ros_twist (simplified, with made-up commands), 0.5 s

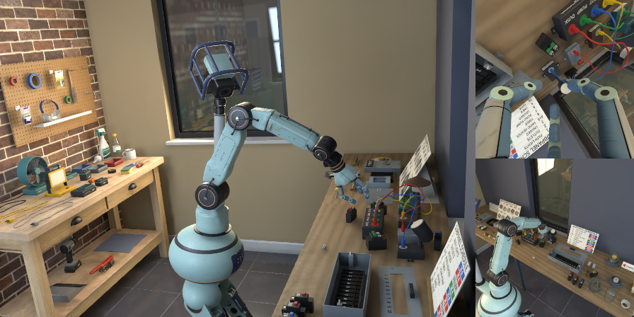R 592 39 261, 47 26 -84, 75 39 54, 47, tips 0 -31 147, 27 16 146, -27 16 147. Base. Camera 749 -1683 908, -34 90 -26, 94 33 -10

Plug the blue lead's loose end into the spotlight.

finished: true
